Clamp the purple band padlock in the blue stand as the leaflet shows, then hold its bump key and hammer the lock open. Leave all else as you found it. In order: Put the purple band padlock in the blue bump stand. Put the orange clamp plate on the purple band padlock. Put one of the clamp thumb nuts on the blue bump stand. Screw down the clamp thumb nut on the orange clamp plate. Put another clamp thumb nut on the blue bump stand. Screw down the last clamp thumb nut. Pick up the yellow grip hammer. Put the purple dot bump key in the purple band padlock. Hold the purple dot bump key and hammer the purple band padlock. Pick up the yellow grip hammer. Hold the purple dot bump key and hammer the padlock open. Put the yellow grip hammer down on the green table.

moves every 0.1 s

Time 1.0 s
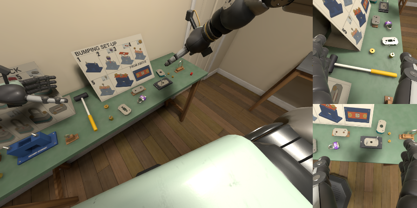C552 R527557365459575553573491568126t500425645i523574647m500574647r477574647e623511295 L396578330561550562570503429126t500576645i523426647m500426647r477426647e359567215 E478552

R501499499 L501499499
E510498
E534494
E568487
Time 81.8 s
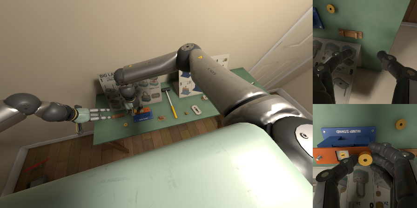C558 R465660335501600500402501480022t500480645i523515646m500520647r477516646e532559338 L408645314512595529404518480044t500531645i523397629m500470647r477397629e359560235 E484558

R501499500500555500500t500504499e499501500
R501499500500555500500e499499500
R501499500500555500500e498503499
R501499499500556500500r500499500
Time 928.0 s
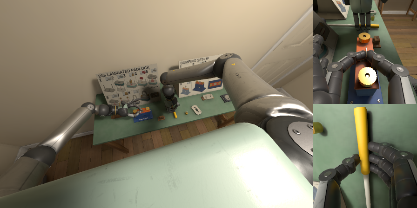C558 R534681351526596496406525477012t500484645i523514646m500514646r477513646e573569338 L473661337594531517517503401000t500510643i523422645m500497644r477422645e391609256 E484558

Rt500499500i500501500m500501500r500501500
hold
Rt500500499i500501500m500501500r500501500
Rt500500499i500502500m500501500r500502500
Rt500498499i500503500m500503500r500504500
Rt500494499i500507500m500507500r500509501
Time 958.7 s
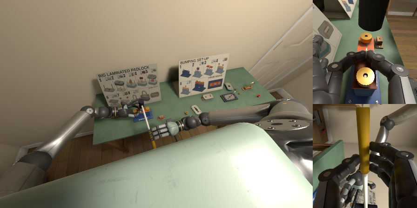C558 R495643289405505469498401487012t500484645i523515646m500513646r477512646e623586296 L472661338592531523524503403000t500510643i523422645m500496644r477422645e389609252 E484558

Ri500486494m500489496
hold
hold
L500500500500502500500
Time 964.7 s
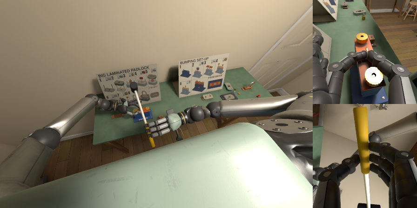C558 R492615288405510469505411456012t500484645i523514645m500514646r477514646e629573296 L472661339595530502501503400000t500511644i523422645m500498643r477422645e394601272 E484558

R502569498478500493500r500487494e483532508
R511595506469500490500e477541507
R516601511467500489500
R518571510477500492500r500489495
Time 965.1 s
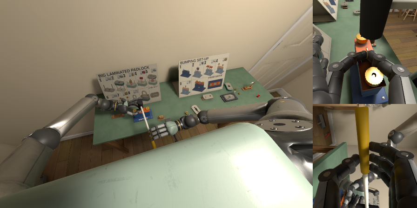C558 R496650290407509465493400495012t500484645i523514645m500513646r477513646e620589299 L472661339595530502501503400000t500511644i523422645m500498643r477422645e394601271 E484558

R520490502503500500500
R522423496525501507500i500494497r500481493
R509438492520501505500i500491496r500486494
R489496492501500500500i500487495r500490496
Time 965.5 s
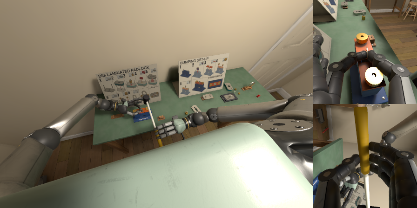C558 R503636290406510468497402479012t500484645i523514645m500514646r477513646e629576295 L472661339595531502501503400000t500511644i523422645m500498643r477422645e394601272 E484558

R481526496491499498500
R488517499
hold
hold
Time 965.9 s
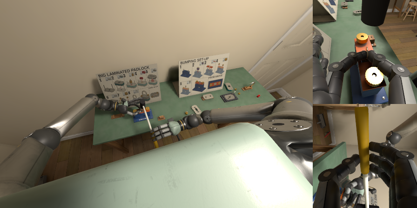C558 R498643288406509466495401487012t500484645i523514645m500514646r477513646e624584296 L472661339595530501501503400000t500512644i523422645m500498643r477422645e395601271 E484558

R501495499502500500500
R501475500509500501500
R499451499517500502500
R487428498524500506500
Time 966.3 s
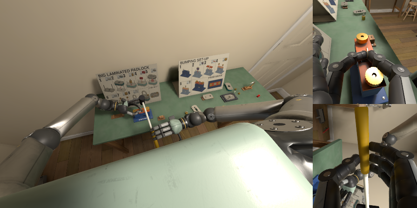C558 R498633289406512468496403475012t500484645i523514645m500514646r477513646e628577295 L472661339595530501501503400000t500512644i523422645m500498643r477422645e394601271 E484558

R476425497524500508500e505477504
R482483495506500502500
R496550496484500495500
R508587503471500491500i500490496r500487495
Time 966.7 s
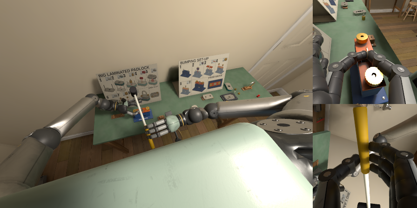C558 R492625288406513469498406467012t500484645i523514645m500514646r477513646e627577298 L472661339595530501501503400000t500512644i523422645m500498643r477422645e395601272 E484558

R515597510468500489500
R517594513470500489500
R519529507491500497500e496505501
R523451498516501505500i500494498r500481493e530456492
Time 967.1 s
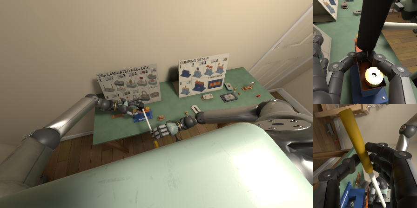C558 R499656291407510464488401501012t500484645i523510644m500514647r477518647e619590298 L472661339595530501501503400000t500512644i523422645m500498643r477422645e394601271 E484558

R521418492526501507500
R501458491513500503500i500489496r500488495
R481512493496500498500i500487495r500490496
R481523498492500498500
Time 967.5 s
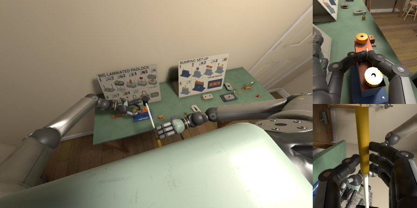C558 R501640289407513467492402484012t500484645i523514646m500514646r477513646e626579297 L472661340595531502501503400000t500511643i523422645m500498643r477422645e394601272 E484558

R492509499
hold
Lm500521487
R500496500502499501500 L499500500
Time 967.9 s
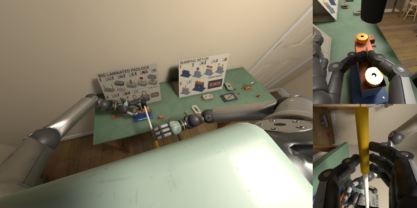C558 R499643289407512466491401487012t500484645i523514646m500514646r477513646e625581297 L472661339595530502501503400000t500512644i523422645m500498643r477422645e394601272 E484558

R498476500508498504500 L500500499500497500500
R495452499516497508500 L499500498500493500500
R480424498525498510500
R468416497528499510500 L499499498501498500500
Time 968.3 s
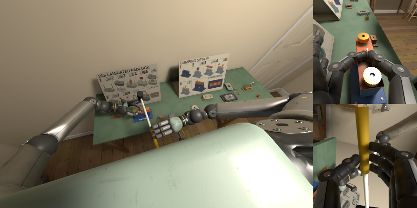C558 R496624289407511466501406466012t500484645i523514646m500514646r477513646e628574296 L472661339595530507507503400000t500511643i523422645m500498643r477422645e392604266 E484558

R477473494509500503500
R496547495485500495500e485526508
R512588502472500491500i500490496r500487495e481536506
R520599509468500490500e477539505
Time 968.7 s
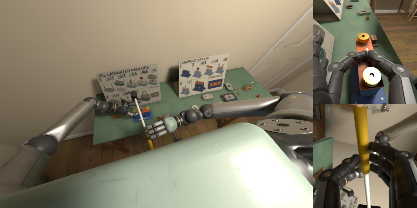C558 R492633288407511464498403476012t500484645i523514645m500514646r477513646e624581299 L472661339595530508507504400000t500511643i523422645m500498643r477422645e392604265 E484558

R523592511470500490500
R525528506491500496500
R529449500517501505500i500492497r500484494
R524420495526501508500
